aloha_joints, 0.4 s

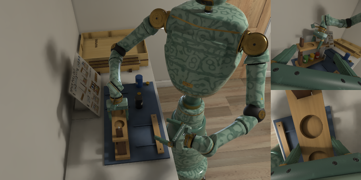R joints 30 45 -45 98 78 -89 -156, 443 -260 213, 19 16 -97, 63 -78 -1, 80. L joints 32 24 -42 76 -78 71 -110, 455 20 330, 0 -99 -11, -100 0 -1, 110. Torso joints 531. Base. Camera 1071 305 1250, -58 -41 -70, -55 84 -3
[0.556, 0.422, -0.732, 1.322, -1.359, 1.238, -1.919, 1.00, 0.523, 0.788, -0.792, 1.716, 1.364, -1.548, -2.726, 0.72, 0.531, 0.000, 0.000, 0.000]

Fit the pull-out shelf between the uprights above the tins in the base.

[0.556, 0.422, -0.732, 1.323, -1.358, 1.238, -1.919, 1.00, 0.463, 0.726, -0.782, 1.607, 1.262, -1.441, -2.827, 0.63, 0.531, 0.000, 0.000, 0.000]
